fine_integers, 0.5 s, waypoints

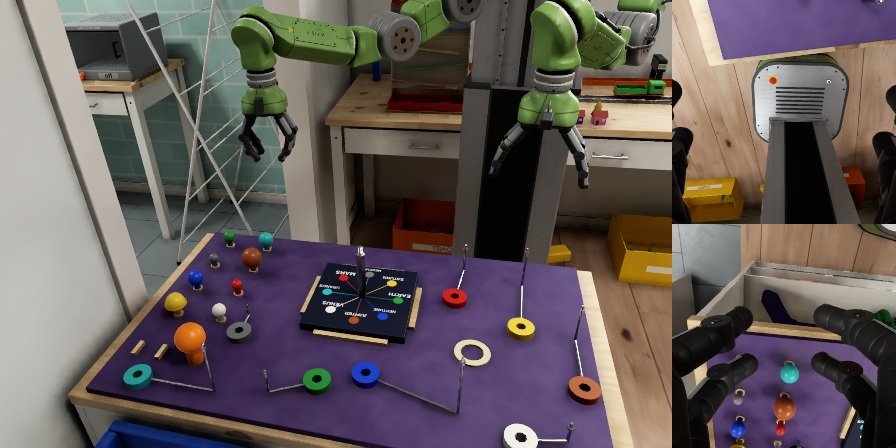R 375 -465 958, 0 -1 -100, -27 96 -1, 38, tips 18 -27 147, 18 27 147, -18 27 147, -18 -27 147. L 379 85 987, 0 0 -100, 0 -100 0, 126, tips 18 74 147, 18 -74 147, -18 -74 147, -18 74 147. Base. Camera 1282 105 1408, -77 -36 -52, -39 92 -6
37495,-46462,95753,4320,-31098,86,3834,1842,-2721,14677,1842,2713,14677,-1842,2713,14677,-1842,-2713,14676,37927,8469,98724,31403,4,-21,12610,1842,7401,14657,1842,-7407,14654,-1842,-7407,14654,-1842,7408,14653,0,0,0

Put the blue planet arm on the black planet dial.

37486,-46578,95697,4321,-31091,84,3850,1842,-2719,14682,1842,2749,14684,-1842,2749,14684,-1842,-2750,14684,37911,8348,98735,31423,2,-12,12610,1842,7401,14657,1842,-7407,14654,-1842,-7407,14654,-1842,7408,14653,485,-10830,2401
